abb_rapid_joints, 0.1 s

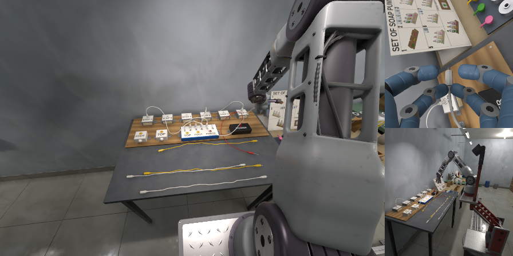R joints 18 42 104 -98 30 -77, 838 -332 221, 36 -64 -68, -71 29 -64, 22, tips 18 -19 131, 18 19 130, -18 9 144, -18 -8 144. Torso joints 517. Base. Head -6 45. Camera 232 182 692, 71 -7 -70, -10 -100 0
MoveAbsJ [17.9,42.3,104.4,-98.4,30.3,-76.6], vmax, fine, tool0;
g_MoveTo 22.4;
Set_thumb [18.4,-19.2,130.7];
Set_index [18.4,19.2,130.4];
Set_middle [-18.4,9.0,144.4];
Set_ring [-18.4,-8.4,144.2];
Set_torso [517.3];
Set_base [0.0,0.0,0.0];
Set_head [-5.7,44.7];

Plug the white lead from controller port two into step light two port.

MoveAbsJ [19.4,41.4,101.6,-102.2,23.4,-70.7], vmax, fine, tool0;
Set_thumb [18.4,-19.3,130.8];
Set_index [18.4,19.6,130.5];
Set_middle [-18.4,-7.4,136.1];
Set_ring [-18.4,8.0,134.9];
Set_head [-5.8,44.7];
